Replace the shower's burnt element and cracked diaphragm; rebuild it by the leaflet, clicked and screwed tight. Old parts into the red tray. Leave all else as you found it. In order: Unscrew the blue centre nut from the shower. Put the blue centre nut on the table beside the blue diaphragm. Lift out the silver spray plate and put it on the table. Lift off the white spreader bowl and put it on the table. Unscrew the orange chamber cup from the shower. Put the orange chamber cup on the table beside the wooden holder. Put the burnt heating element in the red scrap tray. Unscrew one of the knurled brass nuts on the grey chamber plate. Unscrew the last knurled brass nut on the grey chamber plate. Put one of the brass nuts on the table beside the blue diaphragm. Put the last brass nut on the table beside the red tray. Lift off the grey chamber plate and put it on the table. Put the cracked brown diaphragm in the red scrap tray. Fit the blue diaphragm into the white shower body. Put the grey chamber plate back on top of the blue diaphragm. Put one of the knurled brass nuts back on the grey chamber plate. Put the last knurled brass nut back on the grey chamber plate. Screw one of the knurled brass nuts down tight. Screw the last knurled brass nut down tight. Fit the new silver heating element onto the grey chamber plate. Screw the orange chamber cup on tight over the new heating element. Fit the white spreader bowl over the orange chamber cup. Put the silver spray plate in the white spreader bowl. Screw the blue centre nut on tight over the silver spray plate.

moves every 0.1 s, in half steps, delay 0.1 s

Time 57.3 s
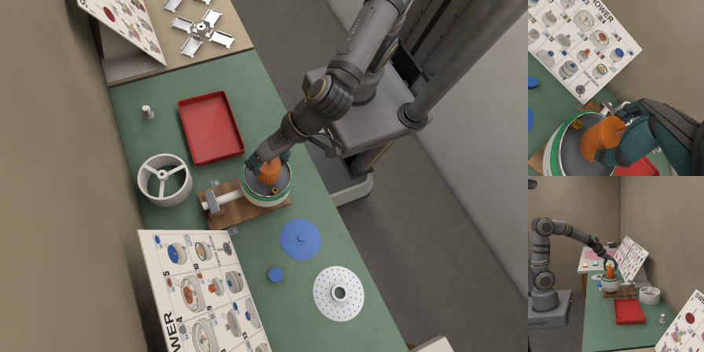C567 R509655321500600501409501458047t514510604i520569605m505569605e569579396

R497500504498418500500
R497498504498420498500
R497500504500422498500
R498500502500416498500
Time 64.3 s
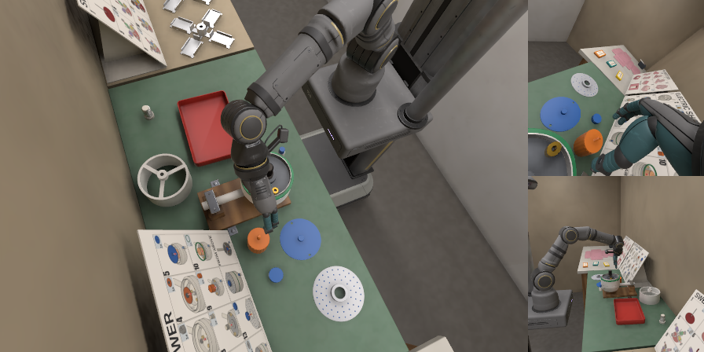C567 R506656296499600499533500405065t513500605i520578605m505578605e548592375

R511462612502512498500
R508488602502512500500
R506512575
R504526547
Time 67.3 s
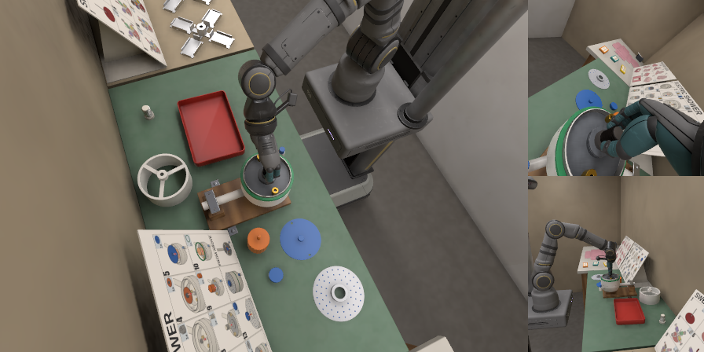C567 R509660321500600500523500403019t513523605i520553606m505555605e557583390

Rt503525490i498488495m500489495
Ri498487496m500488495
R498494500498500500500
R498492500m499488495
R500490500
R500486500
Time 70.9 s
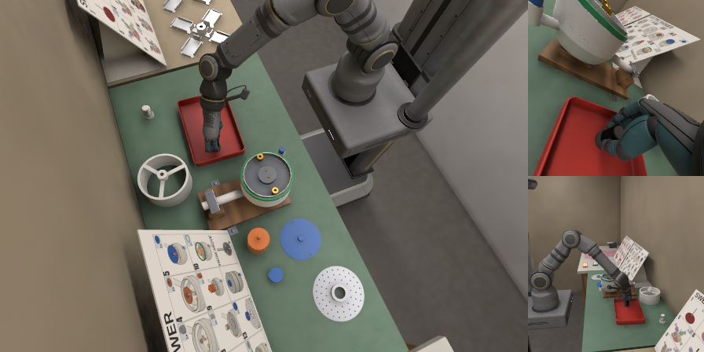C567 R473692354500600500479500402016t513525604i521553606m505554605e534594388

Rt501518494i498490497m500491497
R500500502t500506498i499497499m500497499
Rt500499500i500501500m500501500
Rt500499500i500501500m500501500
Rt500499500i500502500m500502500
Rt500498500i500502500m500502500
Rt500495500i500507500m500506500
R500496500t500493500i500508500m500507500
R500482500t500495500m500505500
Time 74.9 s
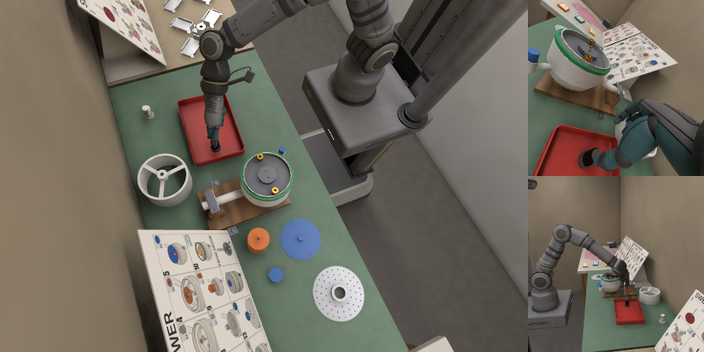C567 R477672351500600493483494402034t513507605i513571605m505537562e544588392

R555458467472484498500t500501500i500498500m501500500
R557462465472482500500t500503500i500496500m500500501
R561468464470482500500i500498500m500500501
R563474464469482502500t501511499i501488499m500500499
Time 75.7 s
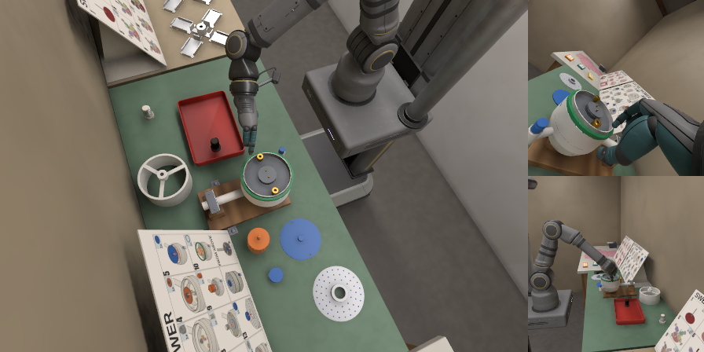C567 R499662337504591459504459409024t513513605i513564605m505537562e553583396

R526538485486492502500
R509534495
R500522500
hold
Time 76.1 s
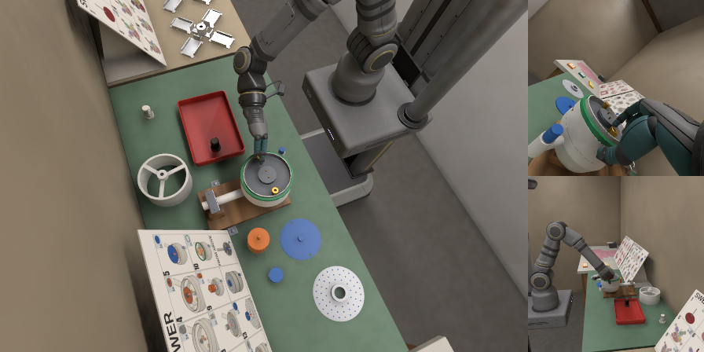C567 R504668334505588452509452413025t513513605i513565605m505537562e550584395

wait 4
R498498502
hold
hold
hold
R509500511
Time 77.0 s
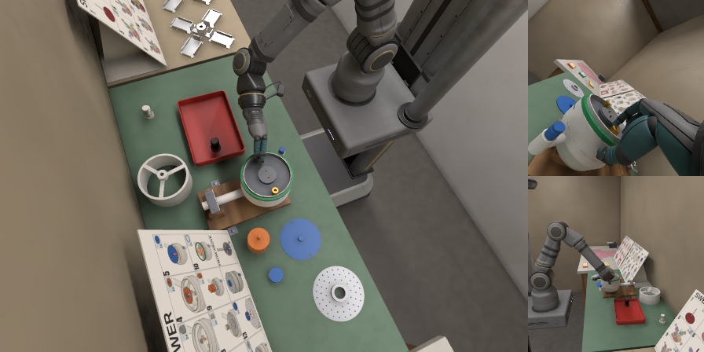C567 R504668334505588452509452413025t513513605i513565605m505537562e549584395

R515500520
R514498532
R503498537
R487496535
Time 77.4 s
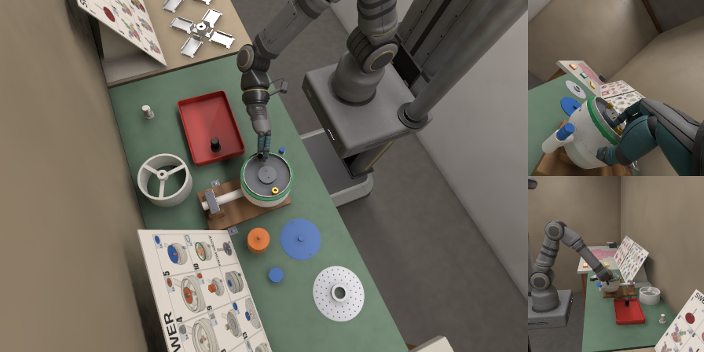C567 R506668338505588452509452413026t513513605i513566606m505537562e551584396

R474496525i499499500
R469496506
R467498490
R481502473
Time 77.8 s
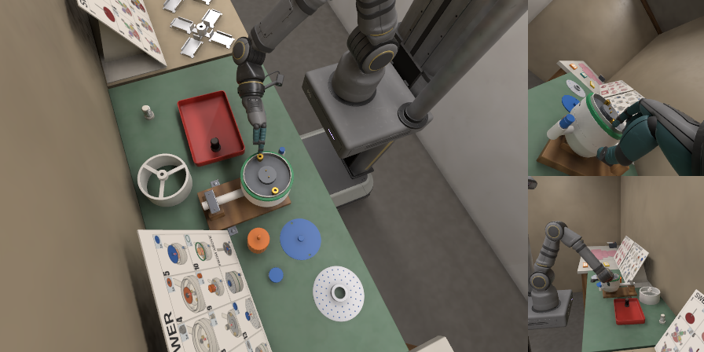C567 R502667342505588452509452413024t513513605i513564605m505537562e550584397

R495502463
R511504463i499505500m500500501
R524504471i500506500
R531504492i500506500
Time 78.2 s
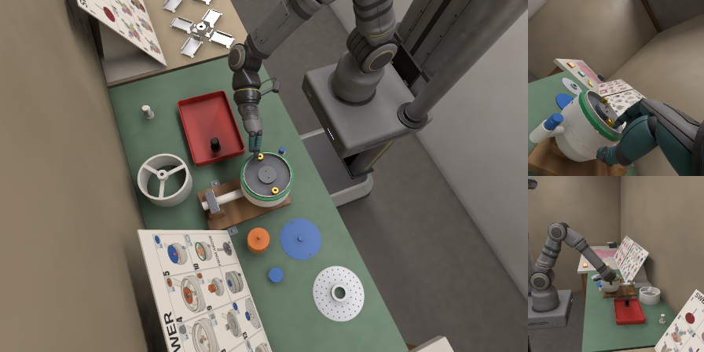C567 R502668336505588452509452413024t513513605i512564605m505536562e548585395

R527500512
R514498528i501499500
R501498536
R487498535
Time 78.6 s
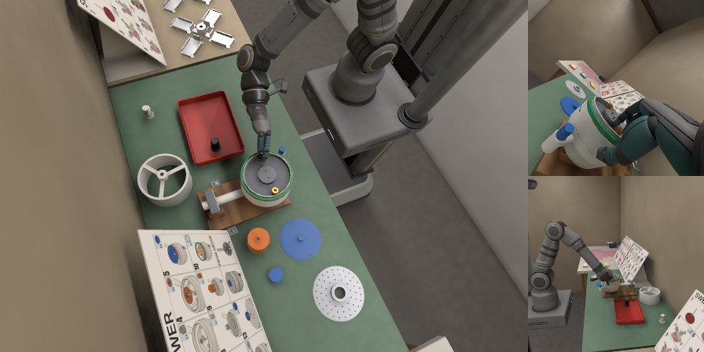C567 R506668338505588452509452413026t513513605i513568605m505537563e551584396

R476496525i500497500
R469496508i499496500
R467498490i498496500
R479502473i498499500
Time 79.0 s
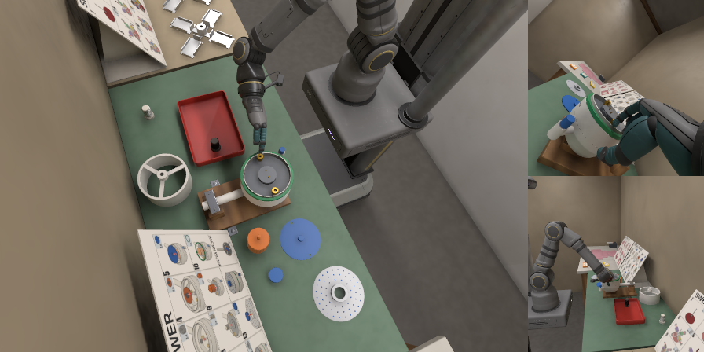C567 R503667342505588452509452413025t513513605i514564605m505537563e550584397

R495502463e496504481
R511506463i498505500
R524506471
R531502492i500507501
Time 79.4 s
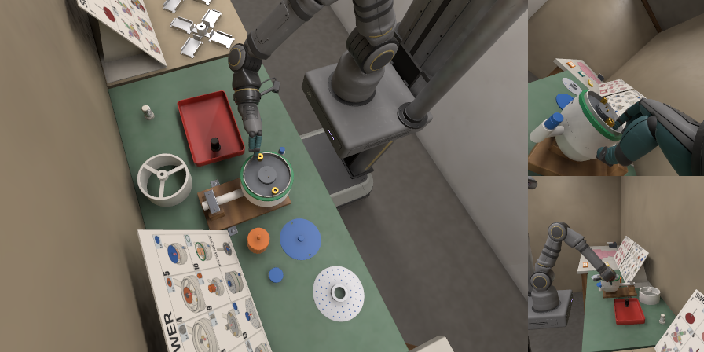C567 R501668336505588452509452413024t513513605i512563605m505537563e548585394

R529500510
R514498528i501501500
R501498534i501499500
R487496535i501498500
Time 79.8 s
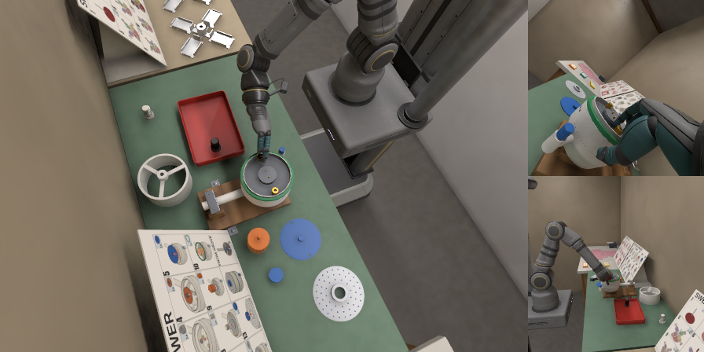C567 R506668338505588452509452413027t513513605i512568606m505537563e551584395

R476496527i500496500
R468496510
R465498489i499495499
R480502471i498499499
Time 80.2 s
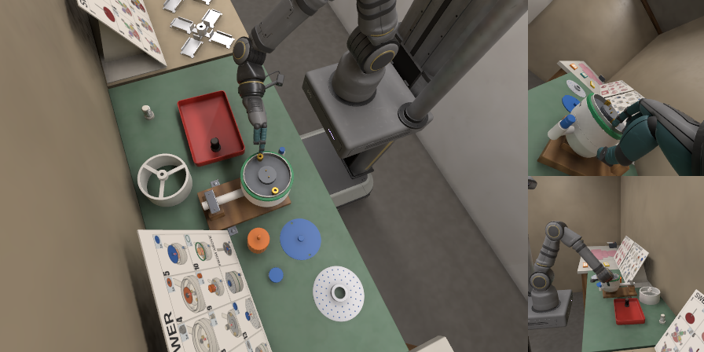C567 R503667342505588452509452413025t513513605i514565606m505537563e550584396

R495502463
R511506463i498505501
R524506471i499507501
R531502492i500507501
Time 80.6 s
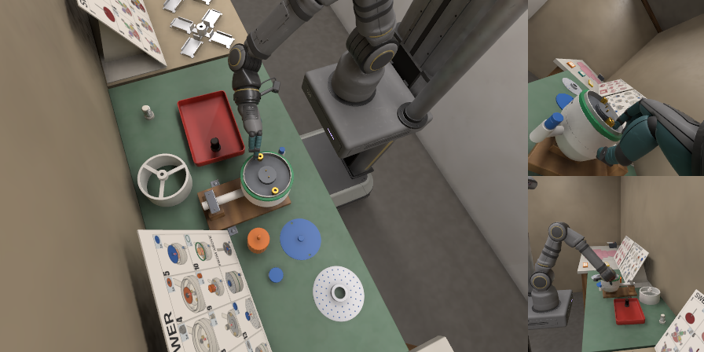C567 R501668336505588452509452413024t513513605i512563605m505537563e548585394

R527500512i501504500
R514498528i501500500
R503498535
R488496533i500497500
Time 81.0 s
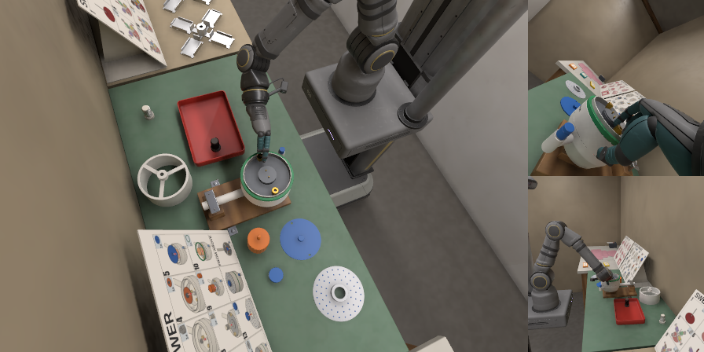C567 R506668338505588452509452413027t513513605i513568605m505537563e551584395

R476496527
R468496510i499496500
R465498491
R478502471i498499500
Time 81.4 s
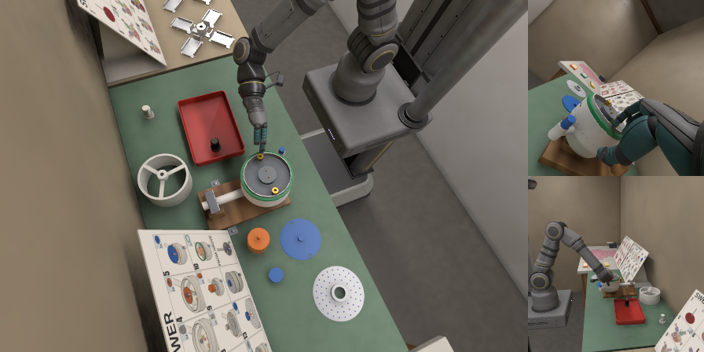C567 R503667342505588452510452413025t513513605i513564605m505537563e550584396

R495502463i499502500
R511506463
R524506473i500506500
R532504490i500506500
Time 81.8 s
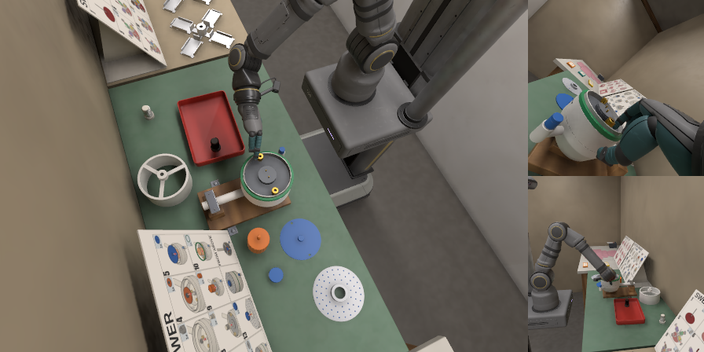C567 R501668336505588452509452413024t513513605i512563605m505537563e548585394

R527500512i501503500
R514498528i501500500
R503498537
R488496533i500498500
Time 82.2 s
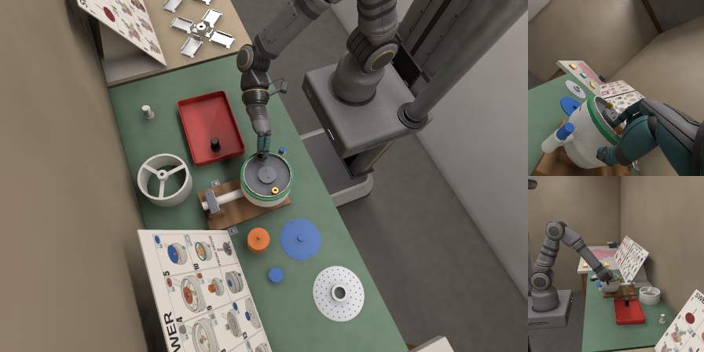C567 R506668338505588452509452413026t513513605i513568605m505537563e551584395

R476496525
R469496508i499497500
R465498491
R477502473i498500500
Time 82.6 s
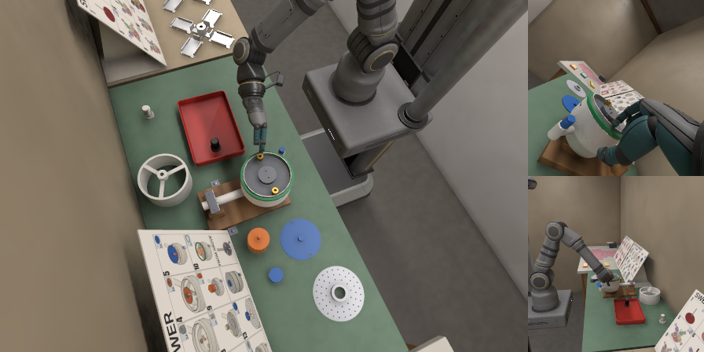C567 R503667342505588452509452413024t513513605i514564605m505537563e550584396

R495502463
R511504463i499505501
R522504469i499506501
R522504483i500506501
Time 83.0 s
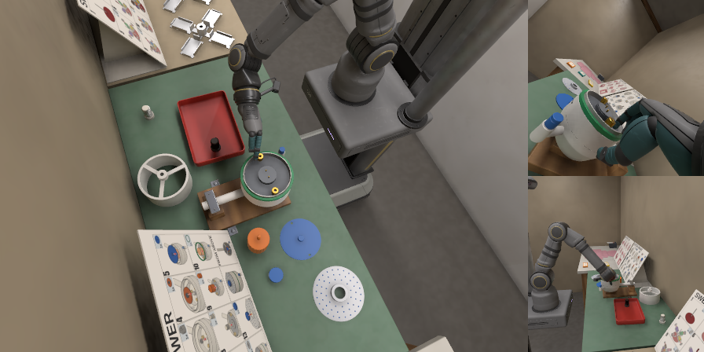C567 R501668336505588452509452413024t513513605i512564605m505537563e548585394

hold
R502500500i501500500
hold
Ri501499500
R502500502
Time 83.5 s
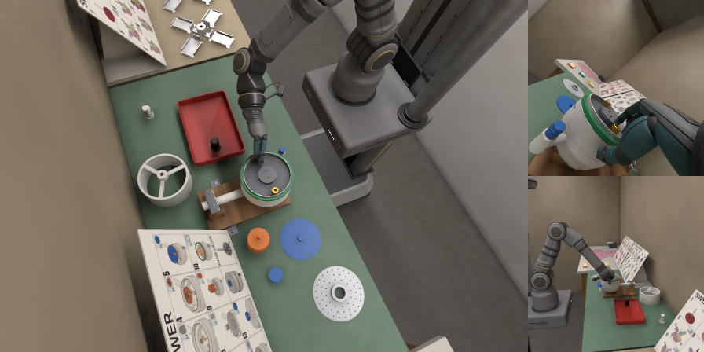C567 R504668334505588452509452413026t513513605i513566606m505537563e549584394

R509500509
R516498518
R512498530
R503498537
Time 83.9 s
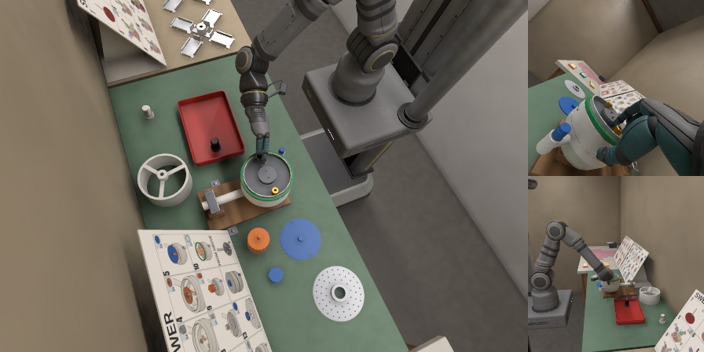C567 R506668336505588452509452413026t513513605i513566606m505537563e550584395

R487496535i500499499
R476496525i499498499
R469496506
R467498490
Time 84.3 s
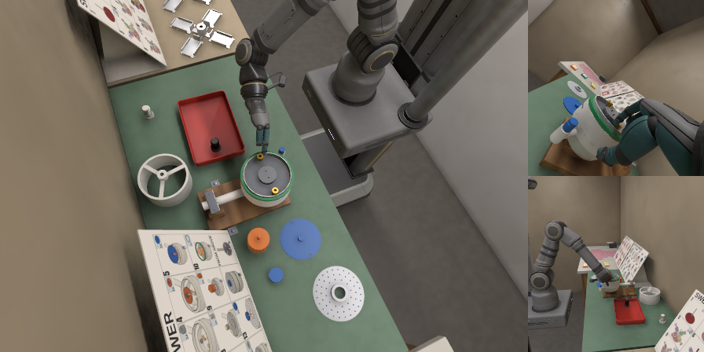C567 R504668342505588452510452413025t513513605i514565605m505537563e551584396

R480502471
R495502463
R511504463i499505501
R524504471i500506501
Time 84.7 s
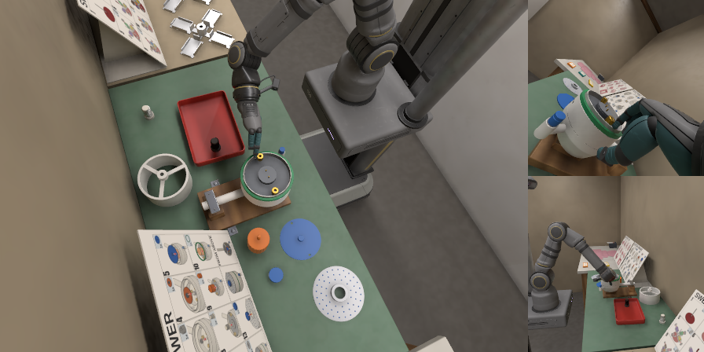C567 R501668338505588452509452413023t513513605i512561605m505537563e548585395

R532502490i500506501
R527500512
R516498528i501500500
R503498537i501498500
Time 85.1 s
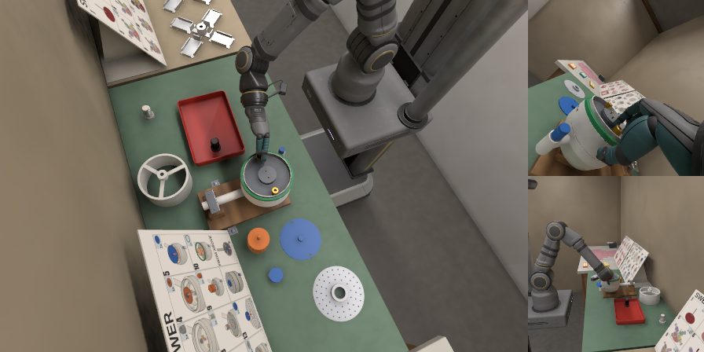C567 R506668336505588452509452413026t513513605i512568606m505537563e550584395

R488498533
R476496525
R469496508i499497499
R465498491
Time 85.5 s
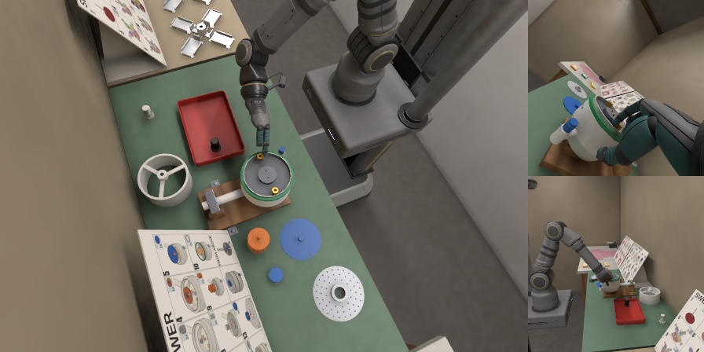C567 R505668341505588452510452413026t513513605i515566606m505537563e551584396

R478502471
R495502461
R513504463i499504501
R524504473i499506501
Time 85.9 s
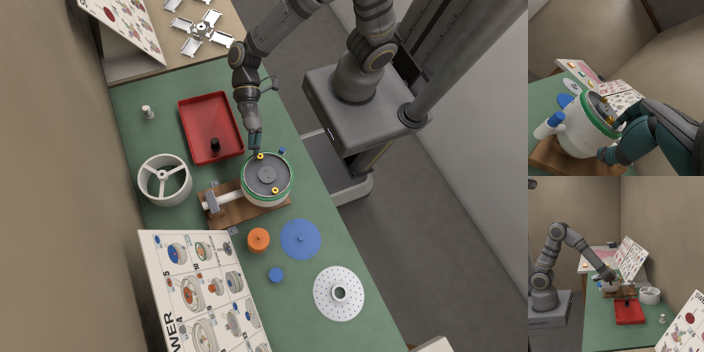C567 R501667337505588452509452413023t513513605i513561604m505537563e548585395

R531504492i500506501
R527500510
R516498528i501500500
R503498537
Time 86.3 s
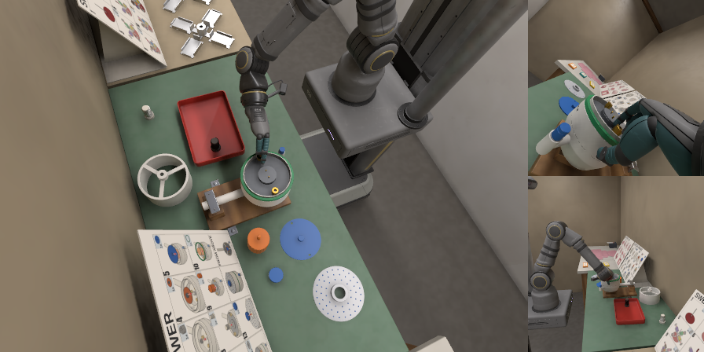C567 R506668336505588452509452413026t513513605i512567606m505537563e550584395

R487496535i500498500
R474496525
R469496508i499497500
R465498489i499497499
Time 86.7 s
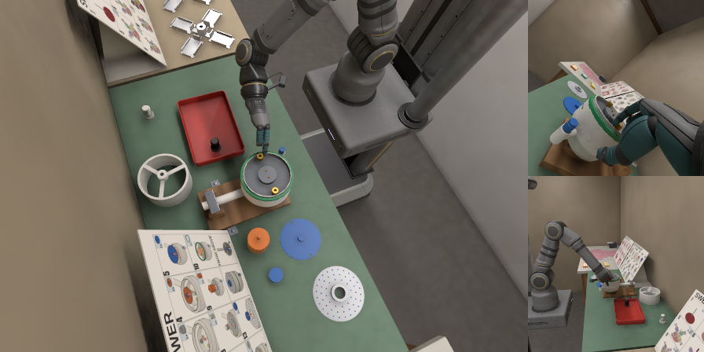C567 R505667342505588452510452413025t513513605i515565606m505537563e551584396

R480502471i498500500
R495502461i499502500
R511506463i498505501
R524506471i499507501
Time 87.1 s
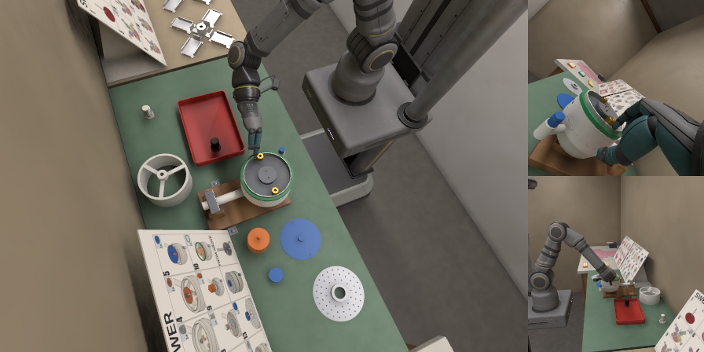C567 R501667337505588452509452413023t513513605i512560605m505537563e548585395

R531504492i500506500
R527500512
R514498528i501500500
R503498537i501499500
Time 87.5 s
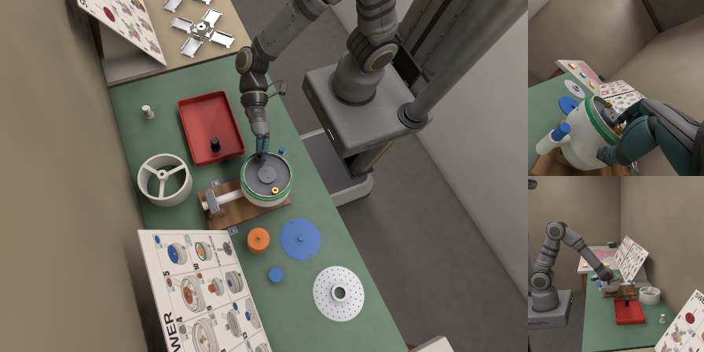C567 R506668336505588452509452413026t513513605i512567605m505537563e550584395

R488496533i501498500
R476496527i500497500
R469496508i499496500
R467498490i499497500
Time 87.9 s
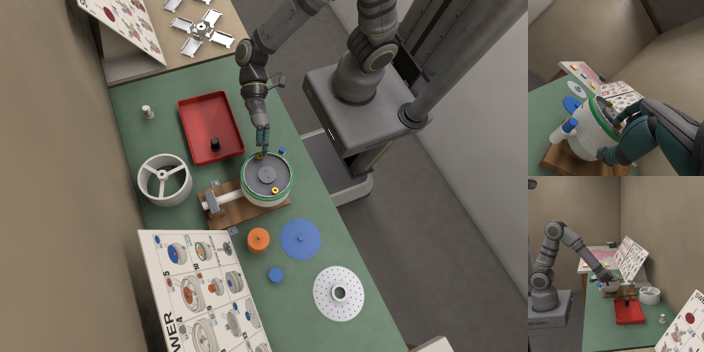C567 R504667342505588452509452413025t513513605i514566605m505537563e550584396

R482502471i499500500
R497502463
R513504465
R524504475i500503500
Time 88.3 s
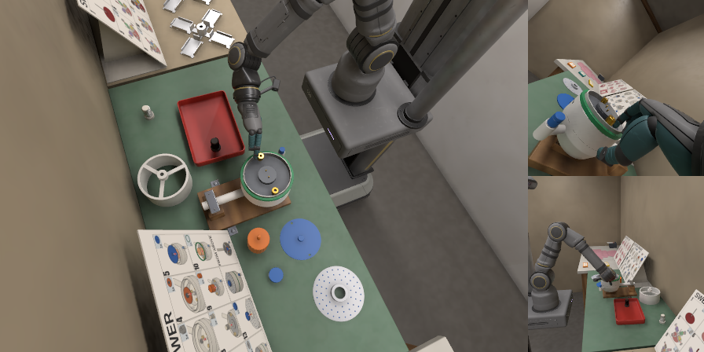C567 R501668337505588452509452413025t513513605i512565605m505537563e548585395

R527502496
R525500511i501500500
R514498528
R503498537i500499500
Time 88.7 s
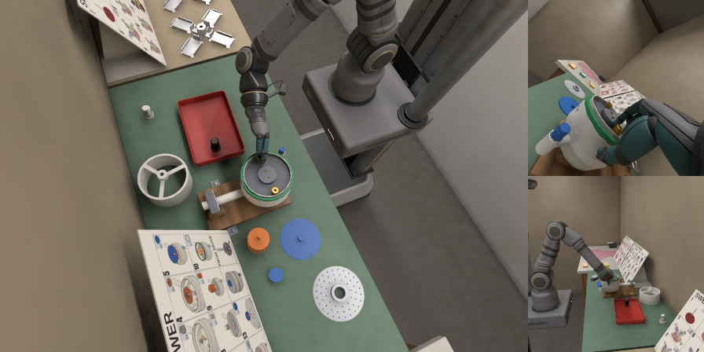C567 R506668336505588452509452413026t513513605i513566605m505537563e550584395

R487496535
R476496525
R469496506
R471498488
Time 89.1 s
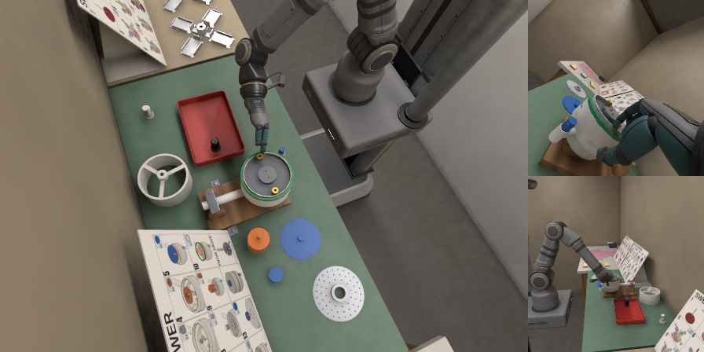C567 R504667342505588452509452413025t513513605i513565605m505537563e550584397

R484502472
R497504463i500502500
R513504465i500503500
R522502475
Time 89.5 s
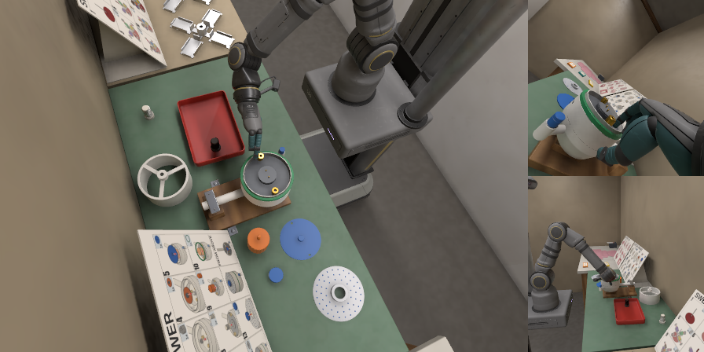C567 R501668338505588452509452413025t513513605i512564605m505537563e548585395

R518502486
hold
hold
Ri501499500
